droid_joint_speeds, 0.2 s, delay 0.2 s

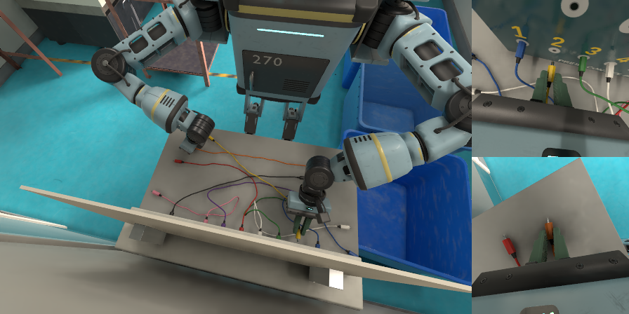R joints 88 51 -108 123 -114 99 2, 307 -315 15, -13 -46 -88, -97 25 1, 13. L joints 112 26 -125 103 -133 55 -81, 558 134 77, 59 0 -81, 0 -100 0, 13. Torso joints 491. Base. Camera 675 -15 765, -42 -12 -90, -21 98 -3

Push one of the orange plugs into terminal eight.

[0.00, 0.00, 0.00, 0.00, 0.00, 0.00, 0.00, 1.00, -0.02, 0.01, -0.01, -0.04, -0.08, -0.05, -0.02, 1.00, 0.000, 0.000, 0.000, 0.00]
